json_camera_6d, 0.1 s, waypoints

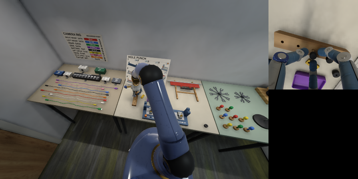R 16 42 899, 0 62 79, 40 -72 57, 24, tips 0 -20 147, 17 10 146, -17 10 146. Base. Camera 790, 0 -62 -79
{"arm": {"position": [0.016, 0.042, 0.899], "rotation": [-0.918, -0.312, 0.247, 0.398, -0.722, 0.566], "gripper": 0.024, "thumb": [0.000, -0.020, 0.147], "index": [0.017, 0.010, 0.146], "middle": [-0.017, 0.010, 0.146]}, "base": [0.000, 0.000, 0.000]}

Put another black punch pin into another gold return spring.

{"arm": {"position": [0.016, 0.042, 0.898], "rotation": [-0.915, -0.314, 0.254, 0.404, -0.712, 0.574], "gripper": 0.014, "thumb": [0.000, -0.014, 0.147], "index": [0.013, 0.008, 0.147], "middle": [-0.013, 0.008, 0.146]}, "base": [0.000, 0.001, 0.001]}
